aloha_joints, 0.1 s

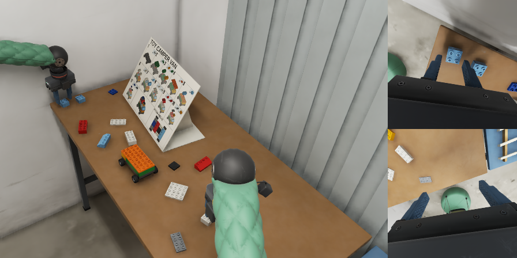R joints 63 36 -63 108 -108 106 -115, 732 -105 255, 0 0 -100, 0 -100 0, 110. L joints -11 80 -9 83 78 -70 104, 549 878 40, -2 6 -100, 95 32 0, 46. Torso joints 728. Base. Camera 407 -499 993, 38 66 -65, 89 -46 5
[-0.190, 1.398, -0.149, 1.440, 1.368, -1.224, 1.808, 0.41, 1.098, 0.624, -1.101, 1.890, -1.892, 1.844, -2.011, 1.00, 0.728, 0.000, 0.000, 0.000]

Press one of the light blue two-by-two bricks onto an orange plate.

[-0.147, 1.363, -0.183, 1.418, 1.308, -1.230, 1.809, 0.41, 1.098, 0.623, -1.101, 1.890, -1.892, 1.844, -2.011, 1.00, 0.728, 0.000, 0.000, 0.000]
